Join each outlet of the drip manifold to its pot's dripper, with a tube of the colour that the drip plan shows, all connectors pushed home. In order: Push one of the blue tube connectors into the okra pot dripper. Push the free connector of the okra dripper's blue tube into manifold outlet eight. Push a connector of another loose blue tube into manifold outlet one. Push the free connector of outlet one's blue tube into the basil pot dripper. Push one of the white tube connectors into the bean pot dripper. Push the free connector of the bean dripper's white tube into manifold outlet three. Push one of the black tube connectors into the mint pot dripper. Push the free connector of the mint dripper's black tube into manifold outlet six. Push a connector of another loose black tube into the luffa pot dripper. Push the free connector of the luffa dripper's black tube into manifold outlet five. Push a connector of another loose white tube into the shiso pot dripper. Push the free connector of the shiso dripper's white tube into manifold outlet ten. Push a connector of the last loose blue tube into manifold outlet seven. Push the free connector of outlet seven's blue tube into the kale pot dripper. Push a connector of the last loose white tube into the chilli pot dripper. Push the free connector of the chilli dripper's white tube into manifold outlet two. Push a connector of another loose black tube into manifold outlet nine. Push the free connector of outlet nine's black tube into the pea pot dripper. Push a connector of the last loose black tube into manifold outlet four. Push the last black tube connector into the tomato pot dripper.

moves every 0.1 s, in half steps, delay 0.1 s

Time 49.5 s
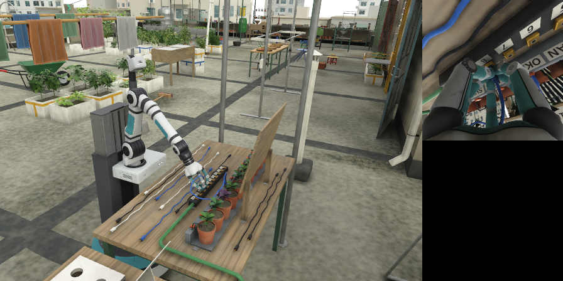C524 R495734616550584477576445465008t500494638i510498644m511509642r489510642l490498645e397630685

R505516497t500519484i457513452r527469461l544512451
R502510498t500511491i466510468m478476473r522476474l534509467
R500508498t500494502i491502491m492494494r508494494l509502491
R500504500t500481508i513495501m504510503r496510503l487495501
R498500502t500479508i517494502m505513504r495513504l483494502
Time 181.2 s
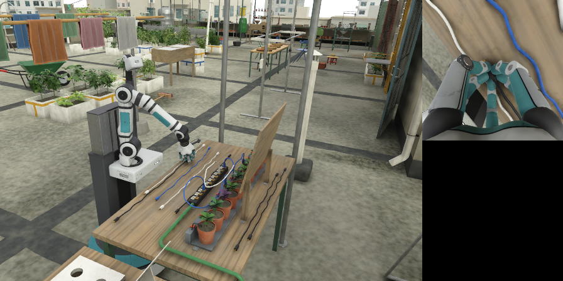C524 R469744716516593533460537416015t500482644i509496644m509509642r489512643l486495642e375628700

R498486498m475469460
R498470498
R498450498
R498440500
R500458500
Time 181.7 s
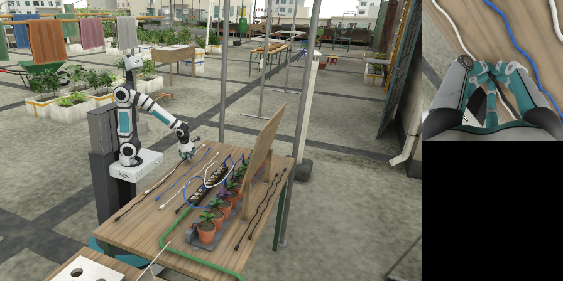C524 R469738716516593533460537416014t500482644i509496644m509508642r489511642l486495642e371628700

hold
R500498498
hold
R498500498
R498512498
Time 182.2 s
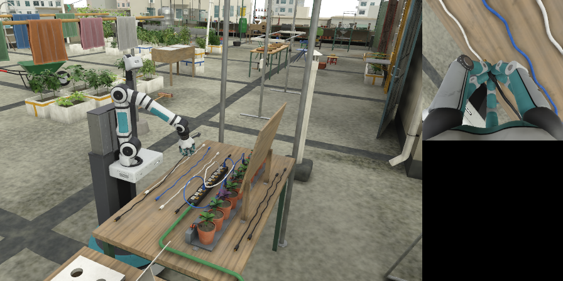C524 R469733716516593533460537416014t500482644i509496644m509508642r489511642l486495642e369628700

R498526500
R498532500
R498532498
R498530498
R498528498
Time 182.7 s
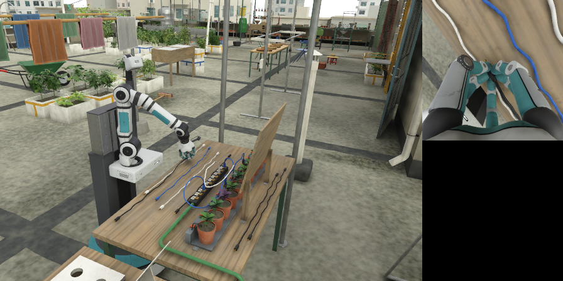C524 R469741716516593533460536416014t500482644i509496644m509508642r489511642l486495642e373628700

R498518500
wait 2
R498498498
Ri459514453m475470461r527467460l538514461
Rt500523483i469511469m481477474r522475474l530511474
Rt500505496i494503492m495497495r508494494l507503494
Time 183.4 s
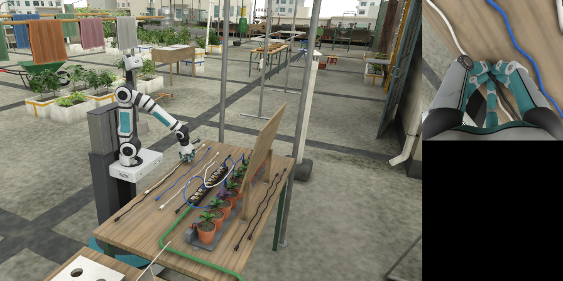C524 R469744716516593533460537416014t500482644i509496644m509508642r489511642l486495642e375628700

Rt500491502i516496502m507513504r496510503l489497503
Rt500488503i520495503m509516504r494513504l485496504
Rt500486504i522494505m509517505r493514505l482495506
Rt500493502i511497503m505509503r495508503l490497503
Rt500499501i503499501r496507503l497499501
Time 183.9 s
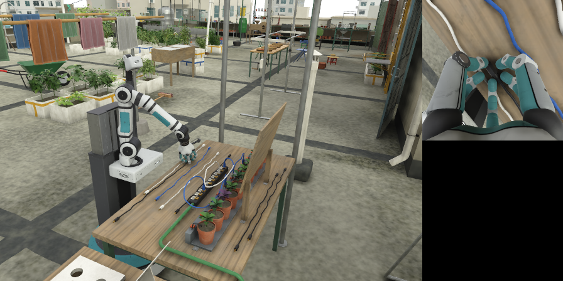C524 R469744716516593533460537416036t500472646i525492646m515520645r486519645l475492646e375628700

Rt500502500m503505502l501501500
Rm503506503r496507503
hold
Rm503507503r495508503
Rm504507503
Rr495508503
Rm504507503r495508503
R497500497t500502500i498501500m502503502r498503502l502500500
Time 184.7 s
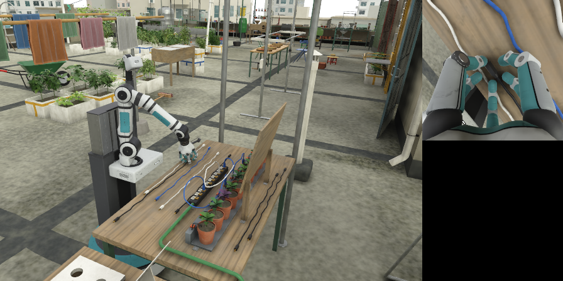C524 R469743716516593533460537416040t500471647i528491647m516522646r484522646l472491647e375628700

R497484495495500503500t500505500i494502500m498498501r502498501l505501500
R495462493489500506500t500505500
R491438486482500508500t500505498i493502497m495493497r505493497l507502497
R487434477479500510500t500515493i480506489m487482489r513482489l520507489
R488468473481500510500t500503499i496501498m498497498r502497498l504501498
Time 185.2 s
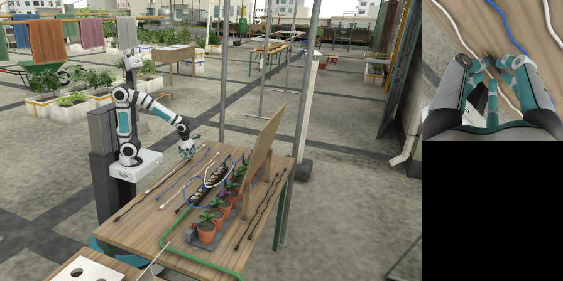C524 R468734714512597523458526413030t500477646i521493646m513519646r486519646l478493646e370628700

R489506475486500507500t500497501i504499502m502503502r498503502l496499502
R493516486493500505500t500492504l490497506
R495506495
hold
hold
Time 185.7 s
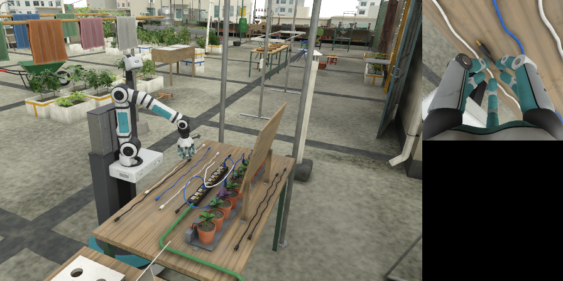C524 R466734710507599515457517411030t500476647i522493646m513519646r487519646l478493647e369628700

R508516518500496500500
R518530539500492500500
R518532539500494500500
R512524527
R505520513
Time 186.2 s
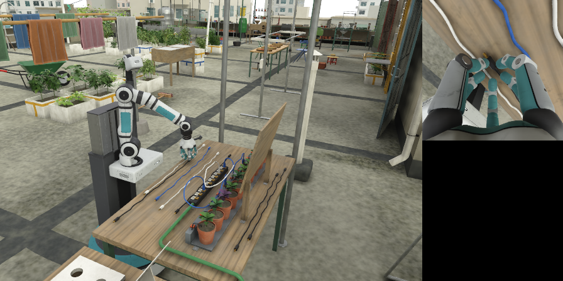C524 R469739717506599515461516410031t500476647i522493646m513519646r486519646l478493647e375628700

R501520506
R500522502
R500520500
R498512498
hold
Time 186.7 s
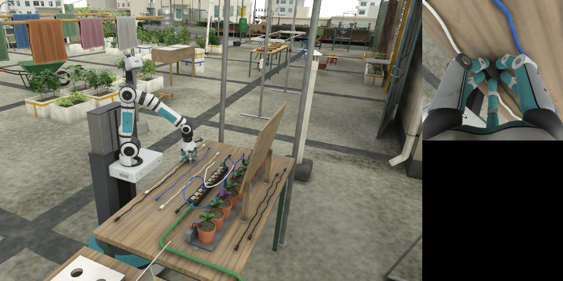C524 R469744718506599515460517410031t500476647i522493646m513519646r487519646l478493646e380628700

hold
hold
R498508498m501501501r499501501
R498510498
hold
Rt500501500
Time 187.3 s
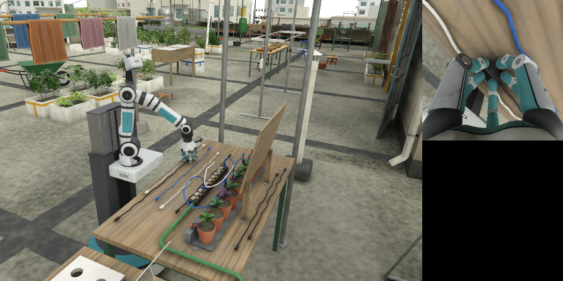C524 R469744718506599516460517410030t500476647i522493646m513518646r487518646l478493646e380628700

hold
Rm501502502l500500501
Rt500501499r499501502
Rr499502502
Ri499500501m500500501r500500501l502501501
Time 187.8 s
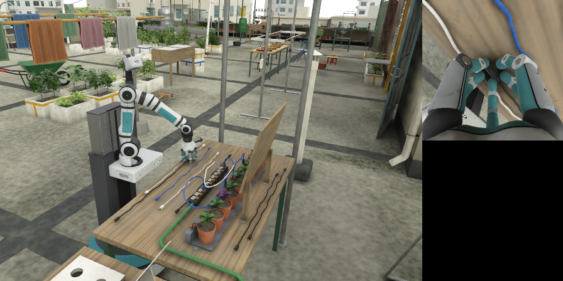C524 R469744718506599515460517410030t500476647i522493646m513518646r486518646l478493647e380628700

Ri497501500m497497500r503497500l505502500
Rt500499500i496501500m497496500r503496500l502501500
Ri495502500m498498500r503496500l500500499
Ri496501500m500501499r500500499
Ri496501500m501502500r500501500
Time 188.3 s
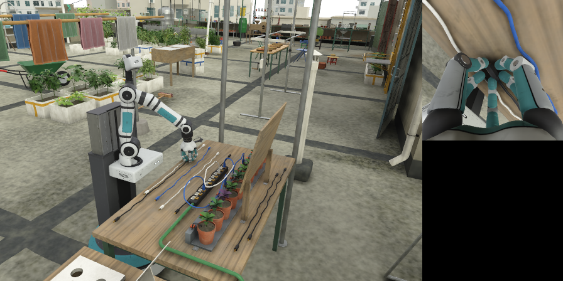C524 R469744718506599515460517410027t500475647i518494647m512516647r488515647l478492647e380628700

Ri495502500l499501500
Rl498500501
Ri495502500
Ri499500499m500501500l499500500
Rt500503499i496501497m498498499r503498499l502501499
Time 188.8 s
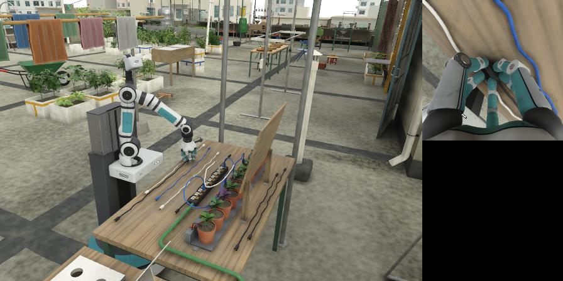C524 R469744718506599515460517410028t500475647i514496647m512516646r488516646l478492646e380628700

hold
R498508498502500498500
R497504497511500494500r502498499
R497500495521500490500
R497500493525500489500
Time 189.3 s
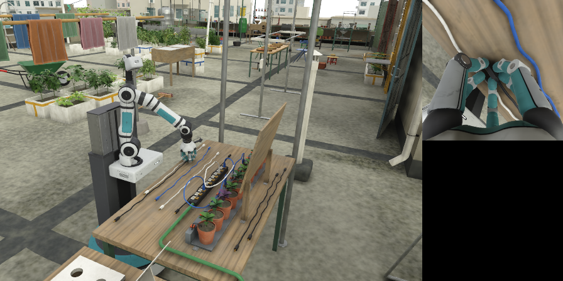C524 R469744718509597521461523411025t500476646i513496646m511515645r489515645l479493645e379628700

R497500493523500489500
R499500496514500493500
R498500498i497501499
hold
hold
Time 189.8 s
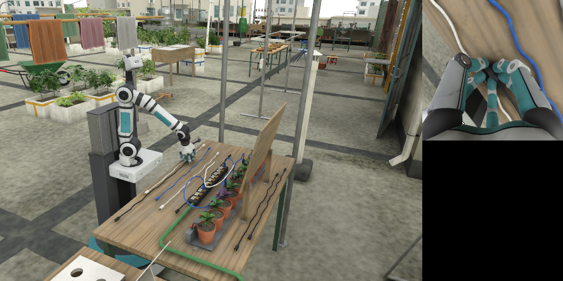C524 R469744718514593533463536415025t500476646i513496646m511515645r488514645l479493645e377628700

Rt500506497i492503496m496495497r505495497l505502498
Rt500518490i476508483m486482486r515481485l521507487
Rt500531480i462512464m477469468r524469467l536512471
Rt500533473i459514451m475466457r528465454l538512461
Rt500528478i460515453m477469460l537513462
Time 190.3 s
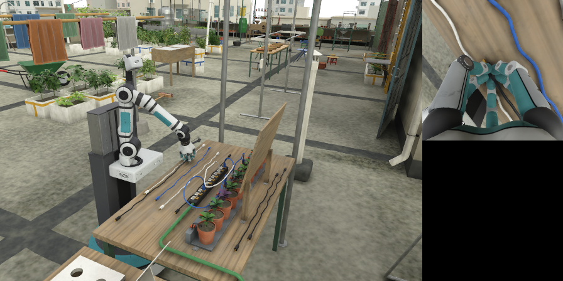C524 R469743718514593534463537415010t500486641i508496644m507508642r489510644l486495642e376628700

R498504498t500524480r528467456
R498492498t500522483
R498476498i460514452l535513463
R498456498l535513464
R500442498i459513452m475471460
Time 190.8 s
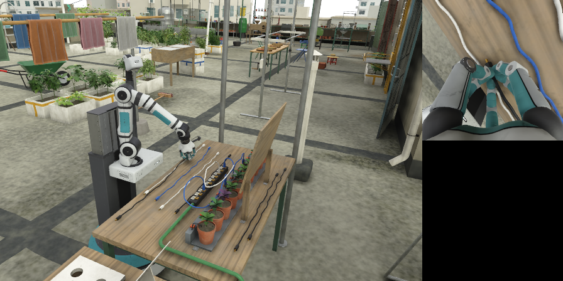C524 R469738718514593534463537415005t500493637i508497644m508507642r490509643l488495641e373628700

R498458498
Rr527467456
hold
hold
R505468495498496498500
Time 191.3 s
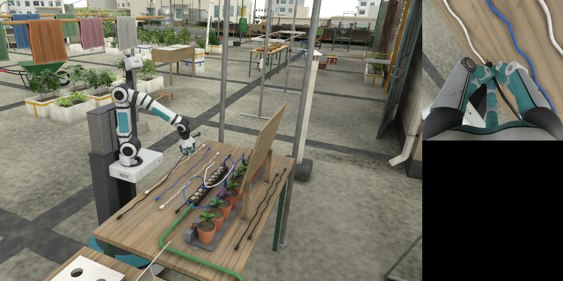C524 R469733718514593533463536415005t500492638i508497644m508506642r490509643l488495641e370628700

R512438490493488494500
R520414482484474490500
R532404474476460488500
R545404465471454485500
R555414457471454485500
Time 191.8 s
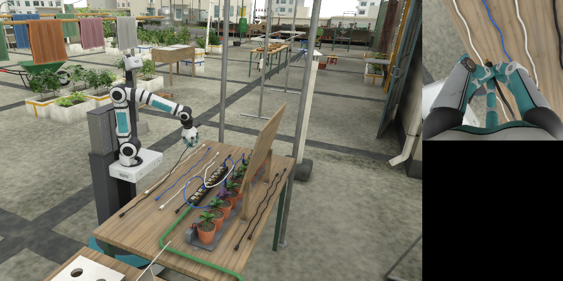C524 R475714713515596524486526404005t500492638i508497644m508506642r490509643l488495641e367628700

R562424450471454485500l535513463
R567432445471454485500
R573442440471454485500
R577452437471454485500
R580464436471454483500
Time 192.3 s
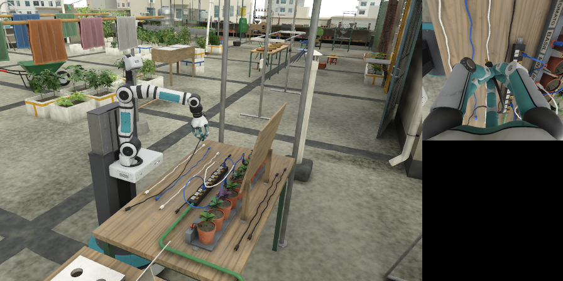C524 R494695698522597505531498405005t500492638i508497644m508506642r490509643l488495641e377628700

R582472434471454483500
R584480435471454483500
R585488433471454483500
R585496431471454483500
R585506431471454483500i459514452
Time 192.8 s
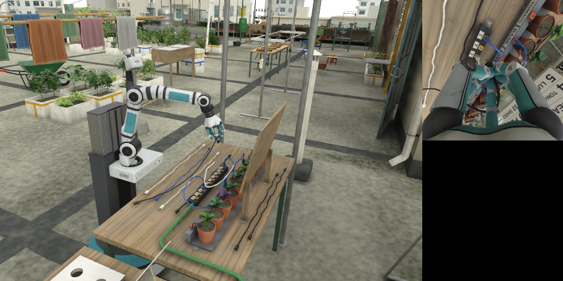C524 R520689678539592492568466435005t500492638i508497644m508506642r490509643l488495641e395630697

R584518435469454483500
R581532438471456481500
R571552446475460484500
R559572458478466487500
R536578475486480491500
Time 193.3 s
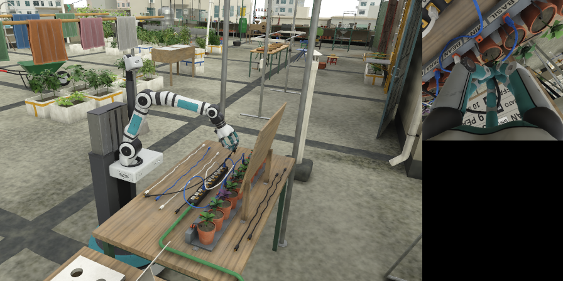C524 R541698664553584488579446472005t500492638i508497644m508506642r490509643l488495641e407634693

R516576491
R504564499
R500550498
R498528500
R498508500
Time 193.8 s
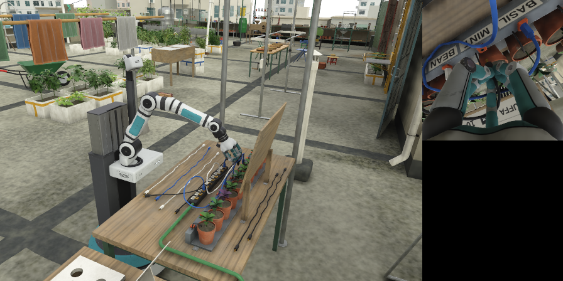C524 R545716662556582488579443479005t500492638i508497644m508506642r490509643l488495641e414637691

hold
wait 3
R496498499
hold
hold
hold
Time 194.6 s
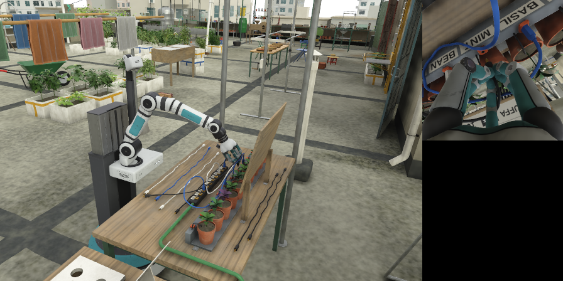C524 R545716662556582488579442479005t500492638i508497644m508506642r490509643l488495641e414637691

R498508500
R498520500
R498522500
R496516499
R496512499
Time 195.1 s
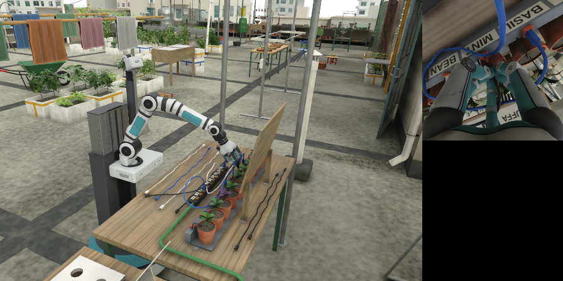C524 R545720662556582488579443479005t500492638i508497644m508506642r490509643l488495641e415637691

R498514500
R500516500
R500516500
R500516498
hold
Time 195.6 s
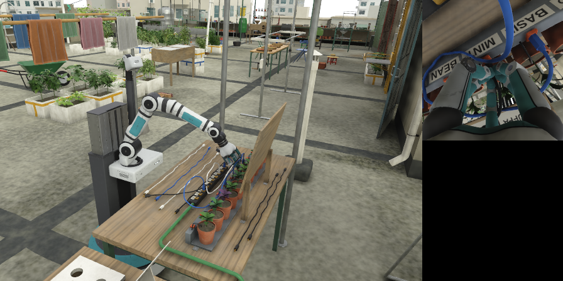C524 R545723662557582488579442479005t500493637i508497644m508507642r490509643l488496641e416638691

hold
R502518498
R502526498
R504534499
R507542497
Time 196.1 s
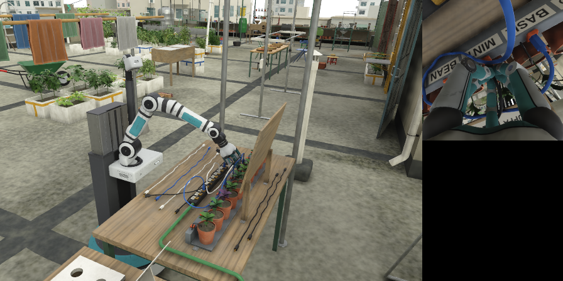C524 R545724662557581487579442479005t500493637i508498644m508507642r490509643l488496641e417638691

R509544496
R511548496
R511550496
hold
hold
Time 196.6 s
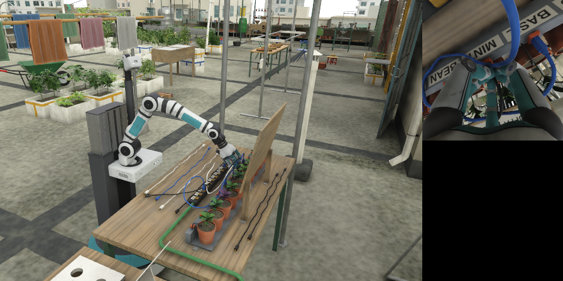C524 R545725662558580487578441479005t500493637i509498644m508507642r490510643l488496640e417638690

R507534497
R502518500t500518485i459512453m475470460r527467456l535511465
R500512500t500510493i469509469m481478474r522474471l526509478
R500508500t500493504i494501493m495498495r507494493l505502497
R498506500t500480509i516494502m507514504r495512502l487496505
R496502501t500479509i520493503m509518505r493515503l483495506
